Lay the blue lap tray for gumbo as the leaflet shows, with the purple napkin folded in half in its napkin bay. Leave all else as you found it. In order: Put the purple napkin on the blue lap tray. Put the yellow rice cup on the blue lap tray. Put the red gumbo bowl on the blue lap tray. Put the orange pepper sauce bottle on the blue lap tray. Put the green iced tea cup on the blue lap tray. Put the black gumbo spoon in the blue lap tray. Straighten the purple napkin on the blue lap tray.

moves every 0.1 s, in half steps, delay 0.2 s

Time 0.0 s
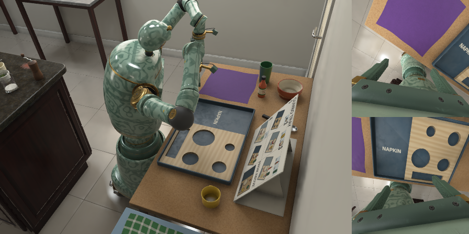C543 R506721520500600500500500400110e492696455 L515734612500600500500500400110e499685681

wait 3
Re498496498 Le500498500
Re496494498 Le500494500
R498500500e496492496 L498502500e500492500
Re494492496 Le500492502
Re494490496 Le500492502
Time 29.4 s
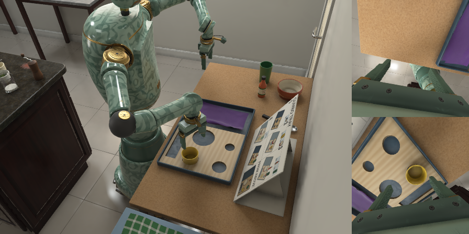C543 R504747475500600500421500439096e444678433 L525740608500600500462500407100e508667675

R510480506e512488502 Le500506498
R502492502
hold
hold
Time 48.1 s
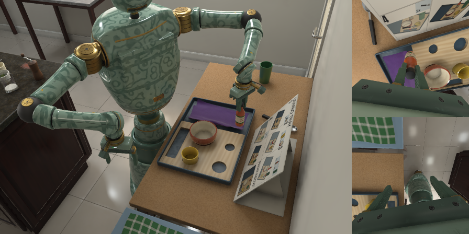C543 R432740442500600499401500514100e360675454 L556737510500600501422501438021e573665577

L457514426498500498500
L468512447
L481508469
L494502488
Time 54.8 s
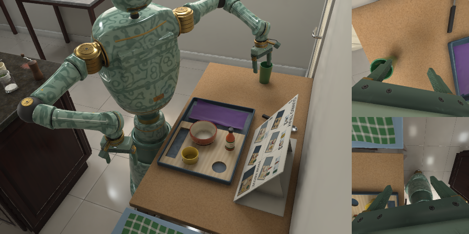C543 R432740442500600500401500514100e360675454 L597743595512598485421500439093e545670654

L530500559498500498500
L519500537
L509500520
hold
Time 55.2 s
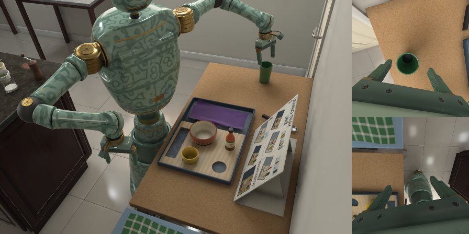C543 R432740442500600500401500514100e360675454 L606743612513598483421499439093e540672658

hold
hold
hold
hold
L498510490
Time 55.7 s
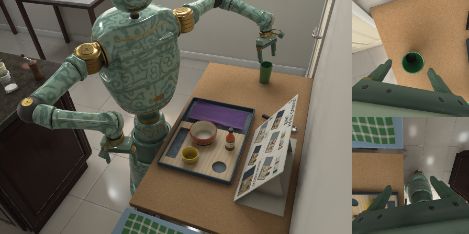C543 R432740442500600500401500514100e360675454 L607743614513598483421500439093e540672658

L497526482
L499548486e516510491
Re502502500 L504562492500500498500e518514487
L504554496
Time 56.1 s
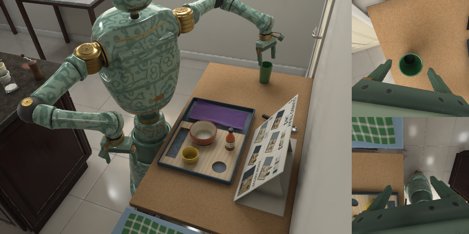C543 R432740442500600500401500514100e360675454 L607747612513598483421500439093e541672657

L502536500500500500471
L500518500
L500504500
hold
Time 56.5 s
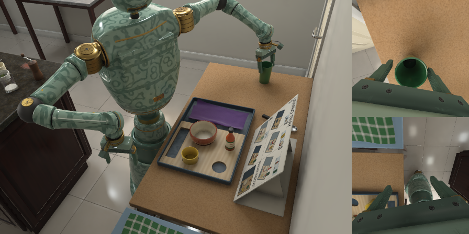C543 R432740442500600499401500514100e360675454 L607758611513598483421500439073e545674654

hold
hold
L498486498
L494468490
L483450465
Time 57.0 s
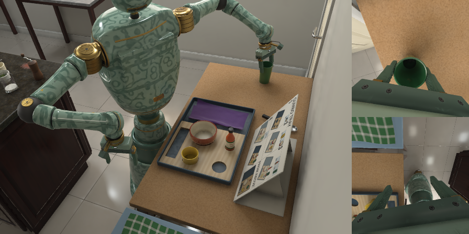C543 R432740442500600500401500514100e360675454 L607758611513598483421500439069e545674654

L470438441
L463436427e500494500
L461436421e504496494
L459436422
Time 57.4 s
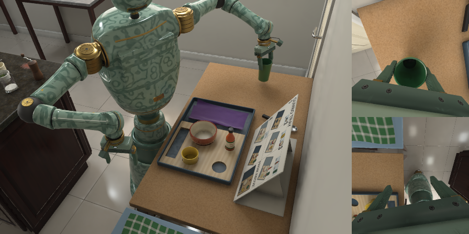C543 R432740442500600499401500514100e360675454 L603746602514598483421501439069e544671655

L459438422
L459438420
L459438420
L459440418
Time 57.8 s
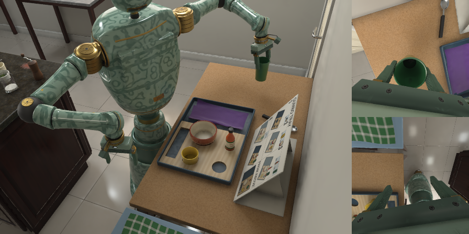C543 R432740442500600499401500514100e360675454 L594733585514598484421501438069e546670653

L457446414
L454456412
L452466408
L452480408
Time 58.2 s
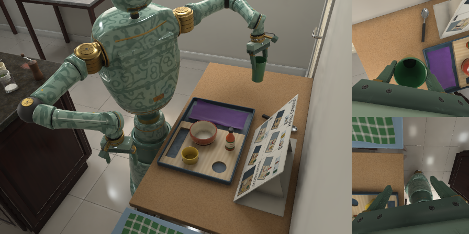C543 R432740442500600499401500514100e360675454 L585720567514598484421501439069e555667645

L450488406
L450494406
L450496406e540488404
L450498406e532486401
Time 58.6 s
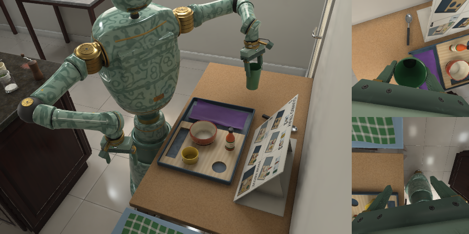C543 R432740442500600499401500514100e360675454 L574717546514598484421501439069e566667629

L450498406
L448498406
L450498406
L450498406
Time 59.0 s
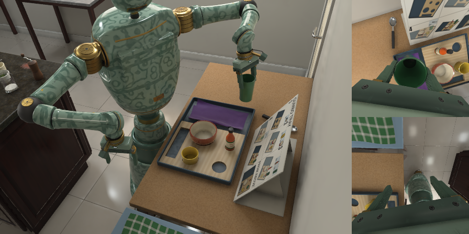C543 R432740442500600499401500514100e360675454 L564717525514598484421501439069e573665606

L450498406
L450498406
L452498406
L452498408
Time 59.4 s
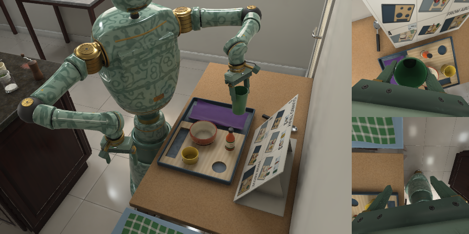C543 R432740442500600499401500514100e360675454 L553717504513598484421500439069e574663582

L450498406
L450500408
L452504408
L457522414
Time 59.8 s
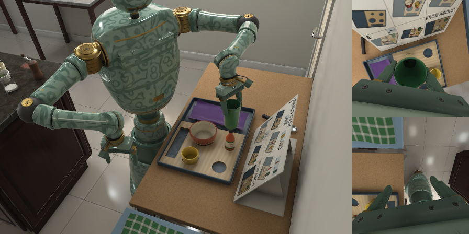C543 R432740442500600499401500514100e360675454 L542717483513598484421500439069e566662559

L459544422
L467568437
L478584453
L487588470
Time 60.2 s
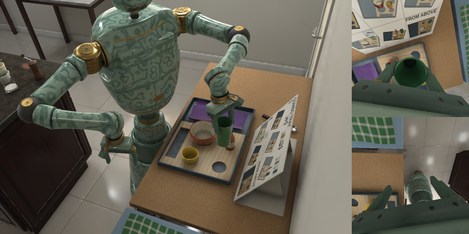C543 R432740442500600500401500514100e360675454 L532724464513598484421500439069e554666541

L491580482498500498500
L498558490
L500534494
L502516500
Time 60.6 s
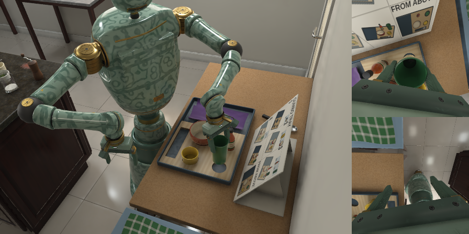C543 R432740442500600500401500514100e360675454 L529742458514598483421501439069e546677534

hold
hold
hold
hold
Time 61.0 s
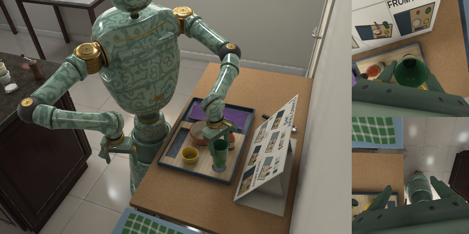C543 R432740442500600500401500514100e360675454 L529746457514598483421500439069e545680533

L500510502502500500500
L502522502504500500500
L502530500
L500530500502500500500
L500526502
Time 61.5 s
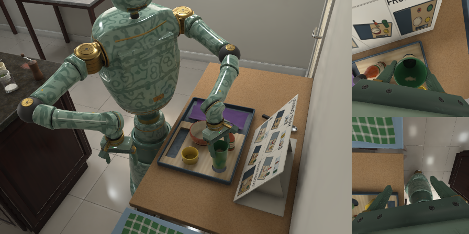C543 R432740442500600500401500514100e360675454 L529748457514598485421501439069e544682533

L500520502
L500516502
L498514502
hold
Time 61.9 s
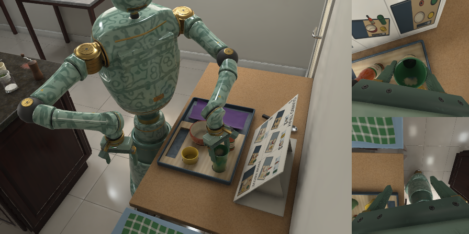C543 R432740442500600500401500514100e360675454 L530754457514598486421502439069e542685532

hold
L500506500
hold
L500498500
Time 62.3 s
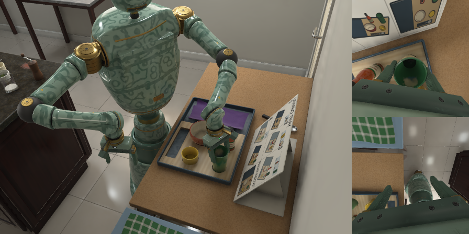C543 R432740442500600499401500514100e360675454 L529756457514598485421502439069e542686532

hold
hold
hold
L498500502500500500519
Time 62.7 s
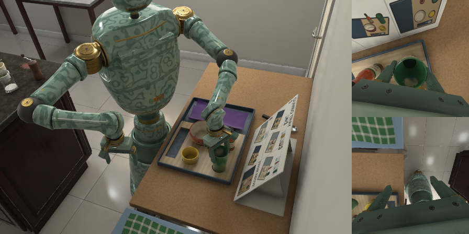C543 R432740442500600500401500514100e360675454 L530756457514598486421502439069e542686532

hold
L500500500
hold
L500498502
L498488502
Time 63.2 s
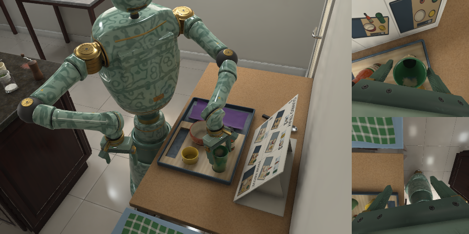C543 R432740442500600500401500514100e360675454 L529756457514598486421502439088e541686532

L498474502
L500454506
L504436512
L527438531498498502500
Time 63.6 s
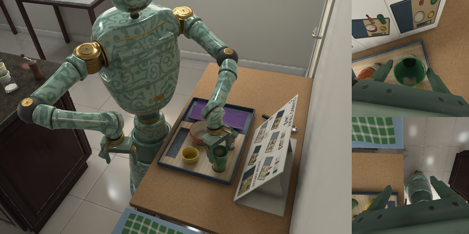C543 R432740442500600500401500514100e360675454 L529753457514598486421502439088e542685532

L554456552498496504500
L573470567498494506500
L581478571498494506500
L581484573498494504500
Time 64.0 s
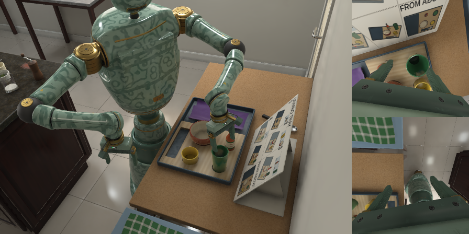C543 R432740442500600500401500514100e360675454 L535741464513598484422500438088e552678539

L579488573498494504476
L581492573498494504500
L581496573498494504472
L581498575498496502500
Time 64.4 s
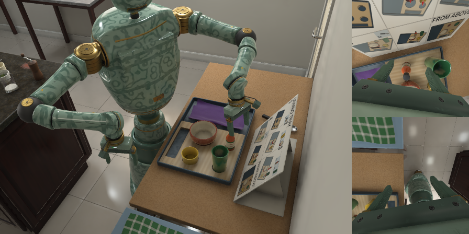C543 R432740442500600500401500514100e360675454 L552737480510598482425496434067e565676558

L579498573498496502500
L581498573498496502500
L579500573498496504500
L581500573498494504500
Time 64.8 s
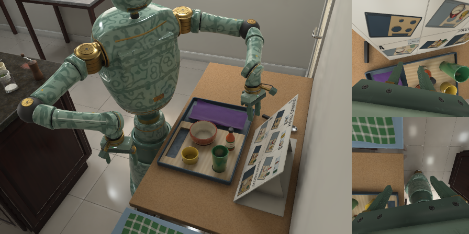C543 R432740442500600500401500514100e360675454 L570736496509598481427493432039e572676577

L581500571496496502500
L579510573496496502500
L577520571498494502500e498498550
L566544561498494502500e497504534
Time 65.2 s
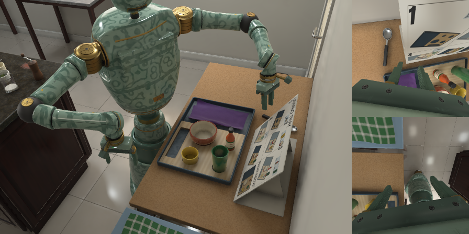C543 R432740442500600500401500514100e360675454 L588736512507597479430490430039e574676594

L554568548498496502500
L537582535498496502500
L521582519
L508566510498498500500
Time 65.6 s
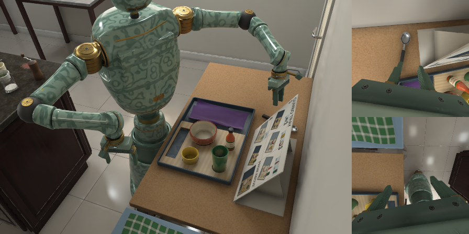C543 R432740442500600500401500514100e360675454 L603746525505597477433487427039e573678602

L504542506
L500520502
L498506500
hold
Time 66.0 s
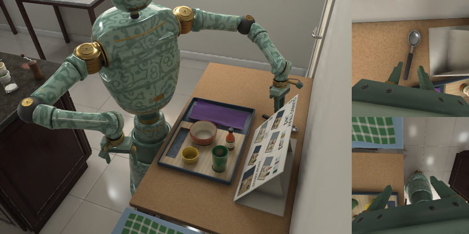C543 R432740442500600500401500514100e360675454 L606760528505597476434485426039e572684602

hold
hold
L500514496
L502532492500498500500
L502552488
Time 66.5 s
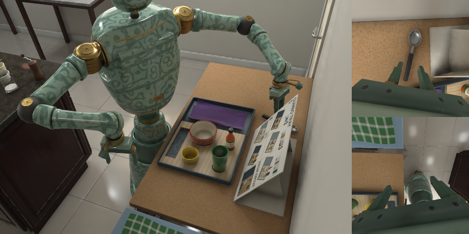C543 R432740442500600500401500514100e360675454 L606761528505597476434485426039e572684601

L500564488500498500500
L500554490
L500534494500500498470
L500516500
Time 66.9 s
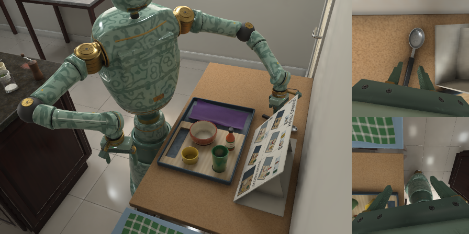C543 R432740442500600500401500514100e360675454 L606772526505597476435485426039e571689596

L500506502
hold
hold
hold
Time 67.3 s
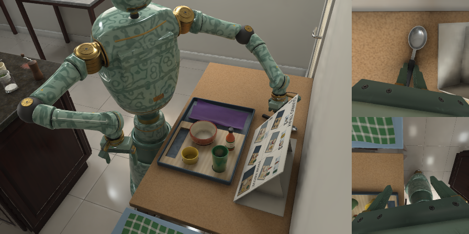C543 R432740442500600500401500514100e360675454 L606776525506597476435486426015e570692594

L498488504
L494470510
L483450521
L467440533500502502500
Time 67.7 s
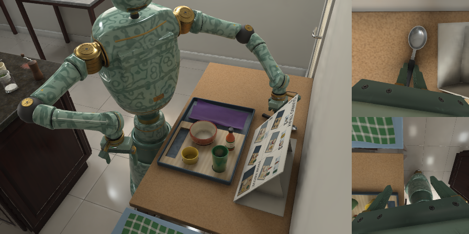C543 R432740442500600500401500514100e360675454 L606775526506597476435486426015e571692594

L448444548500504502500
L434454557500508500500
L422460555502512500500
L414462543502516500500
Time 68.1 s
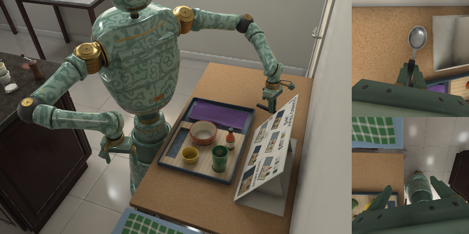C543 R432740442500600500401500514100e360675454 L597763534506597476433486427015e571684607

L409470524502524500500
L408476508502532498500
L414484491502534498500
L419488481502536498500
